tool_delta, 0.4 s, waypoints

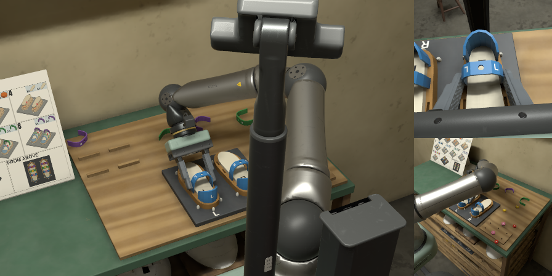R -23 1080 1240, 31 70 -65, -90 0 -43, 55. Base. Camera 1141, 0 61 80, 100 1 0

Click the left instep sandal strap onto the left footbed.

R497500503500499500490 B500500500
